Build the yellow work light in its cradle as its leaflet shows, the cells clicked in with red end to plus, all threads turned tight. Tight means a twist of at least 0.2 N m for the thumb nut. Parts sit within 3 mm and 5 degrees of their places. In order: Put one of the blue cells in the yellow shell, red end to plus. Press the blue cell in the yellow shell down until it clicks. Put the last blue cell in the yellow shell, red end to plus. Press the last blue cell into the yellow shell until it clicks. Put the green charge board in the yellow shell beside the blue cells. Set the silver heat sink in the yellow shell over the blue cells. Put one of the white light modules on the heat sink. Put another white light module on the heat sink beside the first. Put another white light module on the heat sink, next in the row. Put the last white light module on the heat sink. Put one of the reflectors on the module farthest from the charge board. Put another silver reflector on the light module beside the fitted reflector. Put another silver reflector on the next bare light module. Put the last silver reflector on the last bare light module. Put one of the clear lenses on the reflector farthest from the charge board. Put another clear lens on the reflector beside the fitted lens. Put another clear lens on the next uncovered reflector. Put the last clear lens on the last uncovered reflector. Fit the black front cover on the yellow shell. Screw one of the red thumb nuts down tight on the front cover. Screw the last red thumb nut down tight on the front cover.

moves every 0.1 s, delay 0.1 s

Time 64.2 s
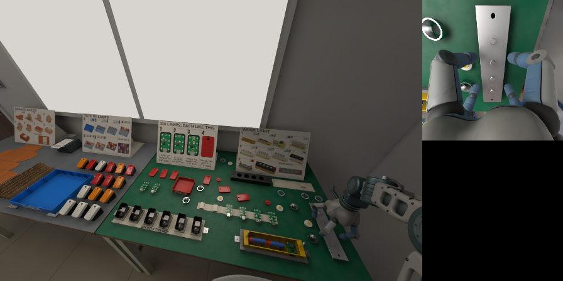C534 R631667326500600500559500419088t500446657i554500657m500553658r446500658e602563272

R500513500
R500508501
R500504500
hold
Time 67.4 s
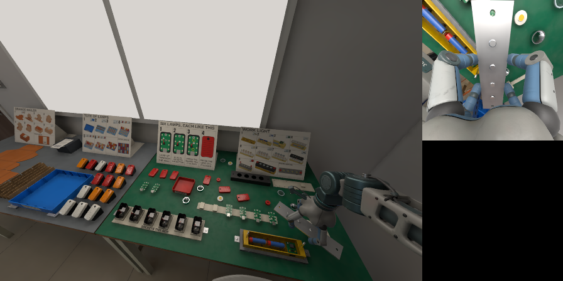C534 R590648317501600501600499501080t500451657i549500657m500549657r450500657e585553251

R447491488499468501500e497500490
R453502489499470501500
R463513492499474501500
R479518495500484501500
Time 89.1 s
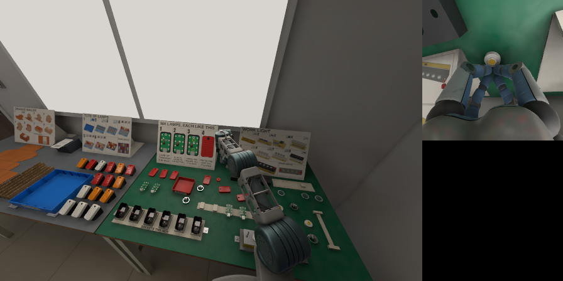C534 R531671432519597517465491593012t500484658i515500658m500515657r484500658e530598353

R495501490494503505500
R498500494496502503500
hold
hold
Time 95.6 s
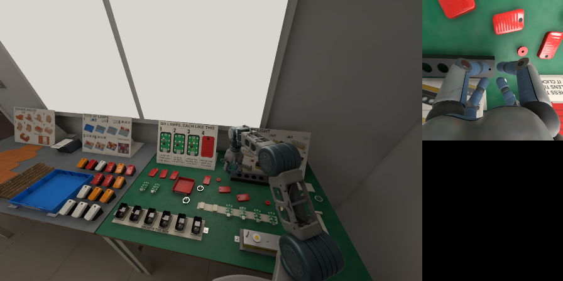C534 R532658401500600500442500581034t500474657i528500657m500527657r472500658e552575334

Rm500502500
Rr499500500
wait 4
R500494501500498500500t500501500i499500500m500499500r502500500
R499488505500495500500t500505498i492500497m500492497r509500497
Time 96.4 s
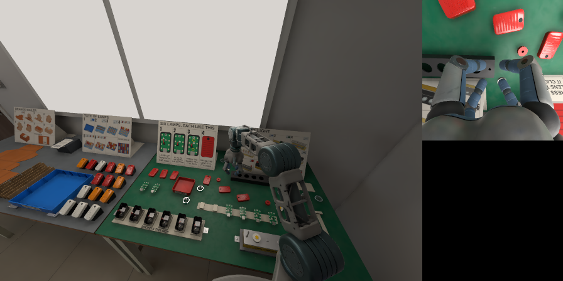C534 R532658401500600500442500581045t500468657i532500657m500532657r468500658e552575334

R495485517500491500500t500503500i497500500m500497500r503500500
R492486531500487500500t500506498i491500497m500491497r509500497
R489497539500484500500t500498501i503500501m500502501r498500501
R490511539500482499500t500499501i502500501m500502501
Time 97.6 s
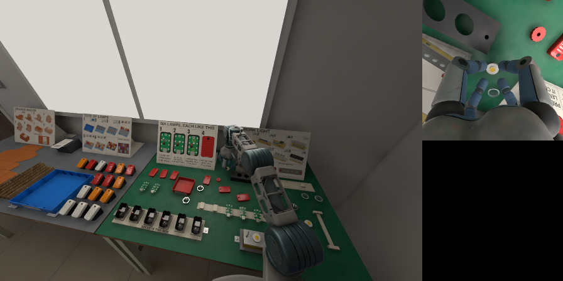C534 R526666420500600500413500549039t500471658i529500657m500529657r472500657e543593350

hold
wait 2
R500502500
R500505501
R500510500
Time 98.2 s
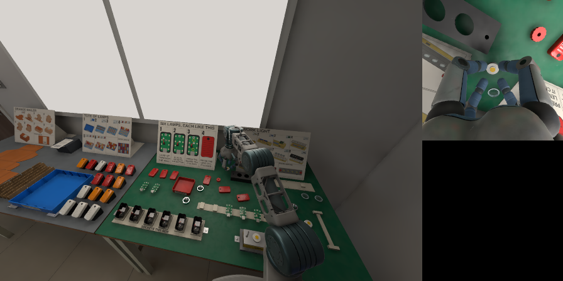C534 R527667420500600500413500549039t500471658i529500657m500529657r472500657e543592350

R500512500
R500510500
R500507500
hold
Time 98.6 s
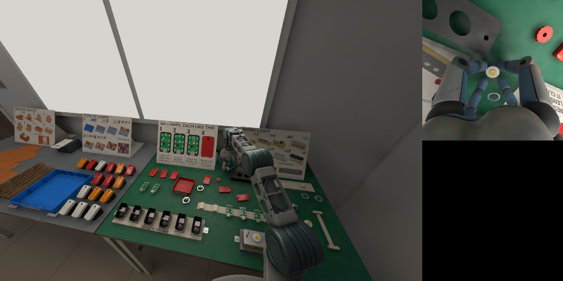C534 R526671420500600500413500549039t500471658i529500657m500529657r472500657e543594351

R500501500
hold
hold
Rt500505499i496500500m500496500r504500500
Rt500505499
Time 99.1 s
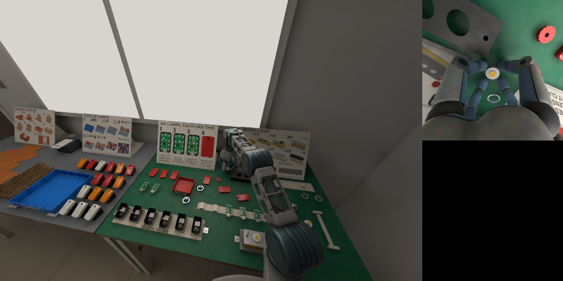C534 R526672420500600500413500549039t500471658i529500657m500529657r472500657e543594351

Rt500505500i496500500m500496500r504500500
Rt500504500i496500500m500496500r504500500
Rt500504500i496500500m500496500r504500500
Rt500505500i496500500m500496500r504500500
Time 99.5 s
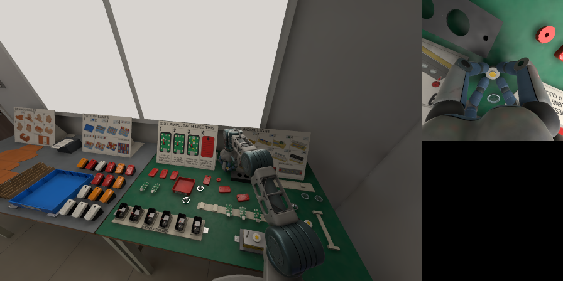C534 R526672420500600500413500549028t500477657i524500657m500524657r476500657e543594351

Rt500499500i496500500m500501500r505500500
Rt500501500i499500500m500499500r501500500
Rt500505497i493500496m500491496r508500496
hold
Rt500505498i493500497m500492497r508500496
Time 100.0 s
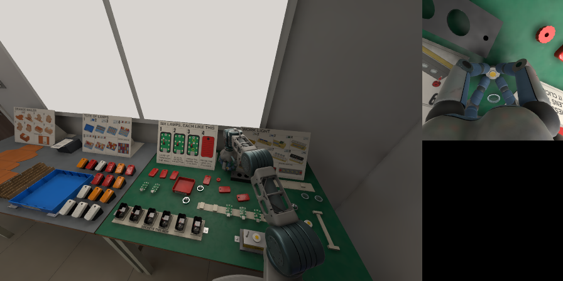C534 R526672420500600500413500549023t500480657i521500657m500521657r479500657e543594351

Rm500495498
R500502500499500500500t500503499i496500499m500496498
Rm500496498r504500498
Rt500503499i495500498m500494498r505500498
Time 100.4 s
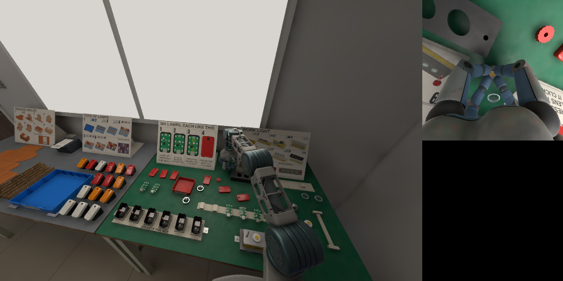C534 R526671421500600500413500549014t500484655i516500655m500516655r484500655e543594351

Rt500503499i494500497m500493497r507500497
Rt500504498i493500496m500492496
Ri492500496m500491496r509500496
Rt500505497i490500495m500490495r510500495
Rt500506497i489500494m500489494r511500494
Rt500507497i488500494m500488494r512500494
Ri487500493m500487493r513500493
Rt500508496i486500492m500485492r514500492
Rt500509495i485500491m500484491r516500491
R501500500t500510495i484500491m500483491r517500491
R501497500i483500490m500482490r518500490
R500492500t500511494i481500489m500481489r519500489
R500486498500501500500
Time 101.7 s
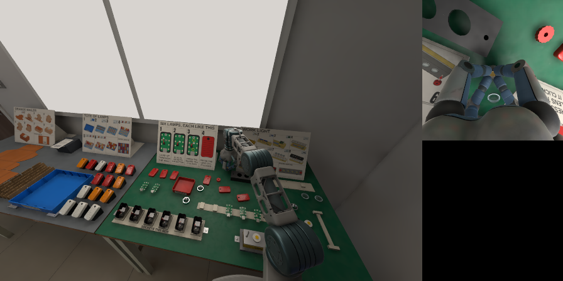C534 R527671420500600500413500549013t500484655i516500655m500516655r484500655e543594351

R502477493500506500500
R504470485500512500500e509479486
R509474471500519500500
R512485458500524500500
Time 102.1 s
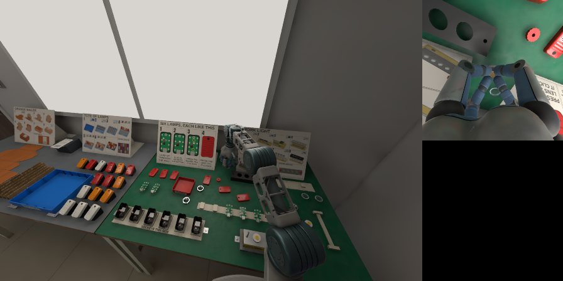C534 R527662417500600500418500557013t500484655i516500655m500516655r484500655e545589348

R514492450499526501500
R514495448499526501500
R515497448499526500500
R514498448499526500500
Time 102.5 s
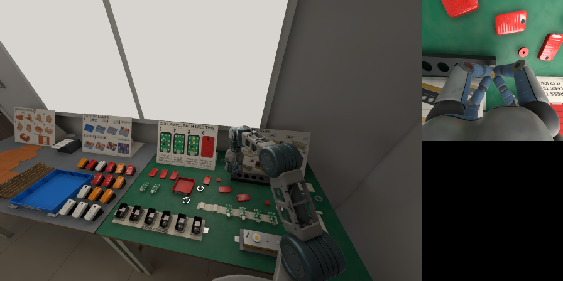C534 R533657398500600501444499583013t500484655i516500655m500516655r484500655e554573331

R514497448499526500500
R514497448499527501500
R514497448499527501500
R514498449498526500500
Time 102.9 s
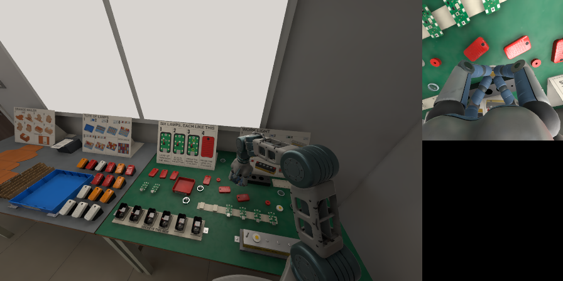C534 R539656376500600501479499598013t500484655i516500655m500516655r484500655e562562313

R514498449498526500500
R514497449499526500500
R515497448499526500500
R515497448499526500500
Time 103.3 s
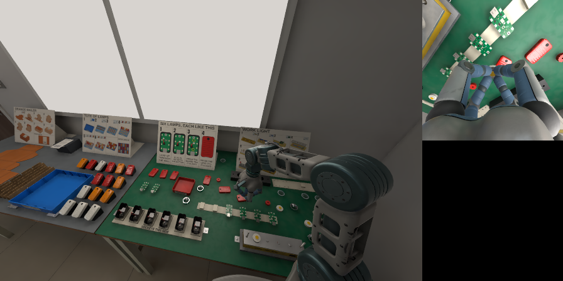C534 R545655354500600501518499598013t500484655i516500655m500516655r484500655e570555295

R514497449499526501500
R514497449499526501500
R514498449498526500500
R514498450498526500500
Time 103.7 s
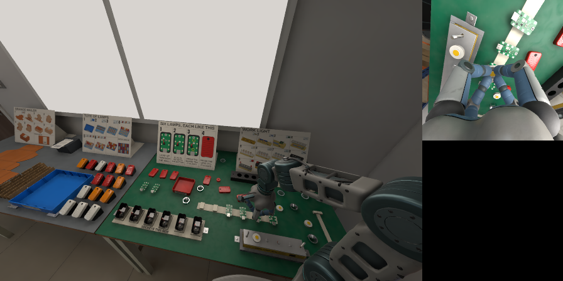C534 R551654333500600501554499584013t500484655i516500655m500516655r484500655e579553276

R512501454499524500500e520502460
R510504461499521500500e512499467
R506508476499513500500e501498483
R502510491
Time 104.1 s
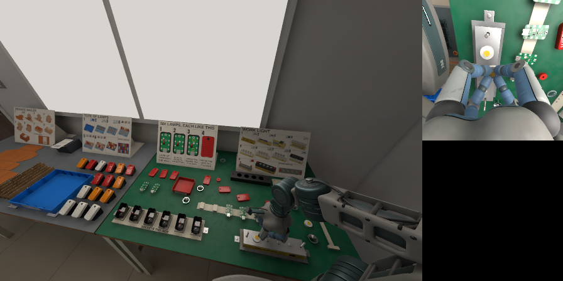C534 R557654313500600501579499561013t500484655i516500655m500516655r484500655e587553259

R500508500
hold
hold
hold
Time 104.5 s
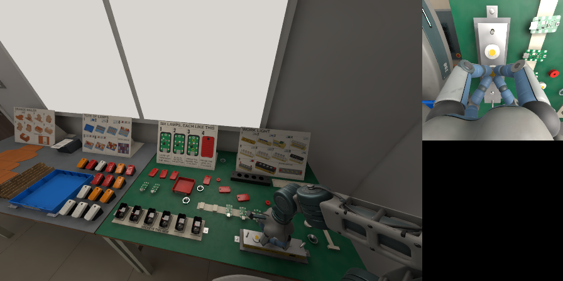C534 R557657311500600500582500558013t500484655i516500655m500516655r484500655e586553258

hold
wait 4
R500504500
R500507500
R500508500
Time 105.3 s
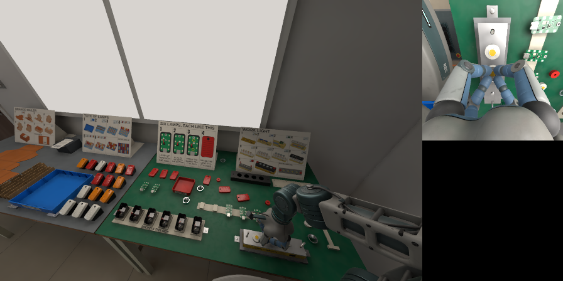C534 R557658311500600500582500558013t500484655i516500655m500516655r484500655e586553259

R500507500e494501502
R500504500
hold
hold
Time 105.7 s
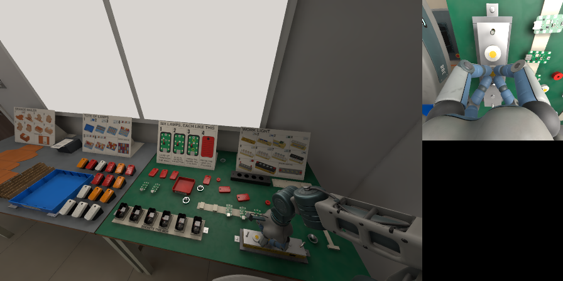C534 R557661311500600500582500558013t500484655i516500655m500516655r484500655e584553260

hold
hold
Rt500509495i484500491m500484491r516500491
Rt500499499i497500497m500496497r504500497
R500499500t500488501i511500501m500511501r489500501
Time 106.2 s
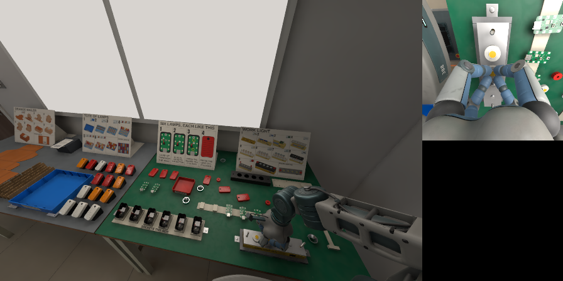C534 R557661311500600500582500558013t500484655i516500655m500516655r484500655e584553260

R500497500t500484503i516500503m500516503r484500503
R500492500t500485503i517500503m500517503r482500503
R501487502t500493502i510500502m500510502r490500502
R508482510500503500500i504500501
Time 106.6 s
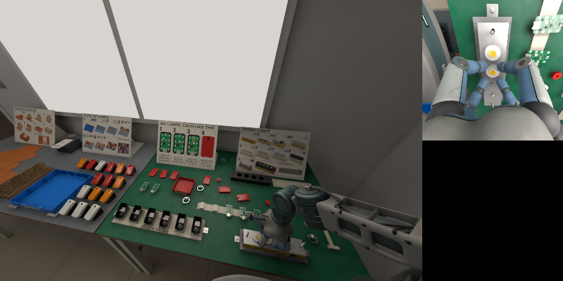C534 R557659311500600500582500558039t500470657i529500657m500528657r472500657e585552259

R516481521500507500500m500501500
R524491532500510500500
R530504540500512500500i499500500
R534510543500513500500
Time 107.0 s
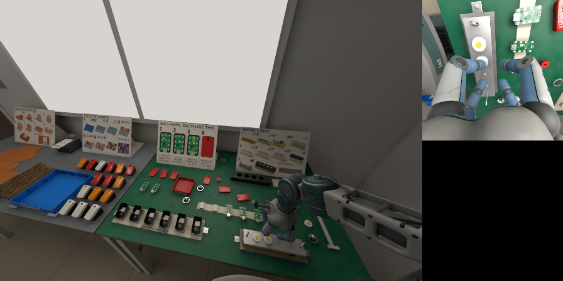C534 R563653319500600500587500550045t500468658i533500658m500532657r468500657e585553260

R535511543500513500500
R534511544501513499500
R533511543501513499500
R529515538501512499500
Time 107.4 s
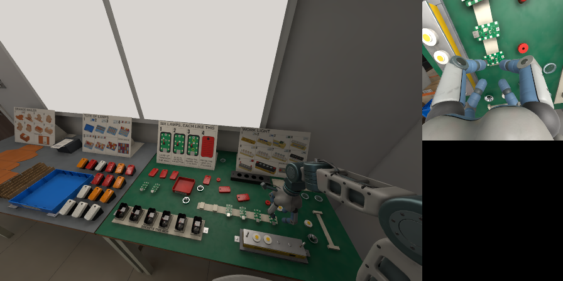C534 R578657338499600499595501533045t500468658i532500657m500532657r468500658e584555276

R524519531501510499500e507516530
R513519519501507499500e504512522
R505516506e501505511
R500510502501501500500e500501504
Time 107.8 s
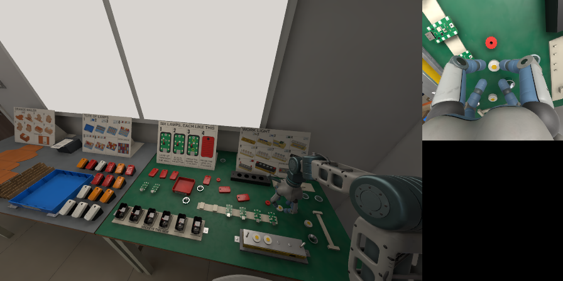C534 R588664350500600499598501518045t500468658i532500657m500532657r468500658e586560290

Re500500501
hold
hold
hold
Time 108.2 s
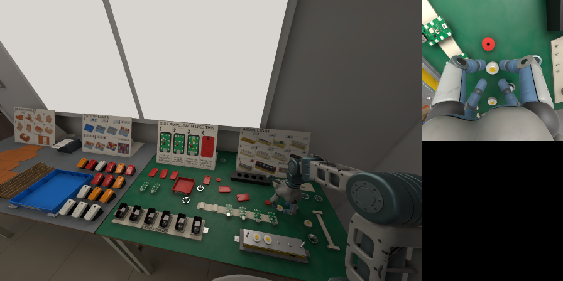C534 R588666351500600500598500517045t500468658i532500657m500532657r468500658e586561291

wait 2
R500502500t500506500i495500500m500495500r505500500
R500505500
R500509499t500506500i495500500r505500500
R499512499t500506500i495500500m500495500r505500500
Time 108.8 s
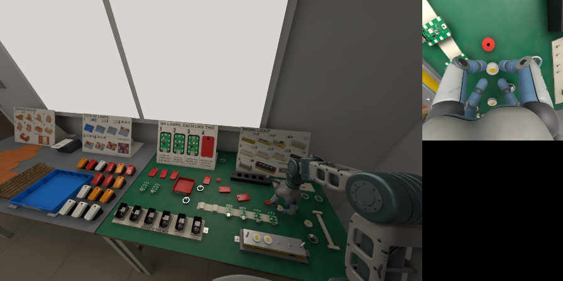C534 R588667351500600500598500517038t500472658i529500657m500529657r471500658e586561292

R500510500t500506500i495500500m500495500r505500500
R500507500t500506500i495500500m500495500r505500500
Rt500506500i495500500m500495500r505500500
Rt500501500i495500500m500498500r505500500
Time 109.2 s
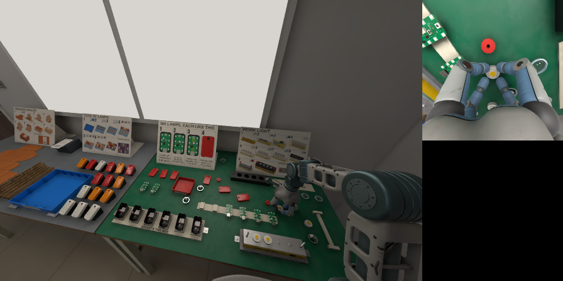C534 R588671351500600500598500517026t500479658i523500657m500524657r476500658e586562294

R500501500t500502499i499500499r501500499
Rt500507496i492500496m500491496r508500496
Rt500507497
Ri493500497
Ri496500498r505500498
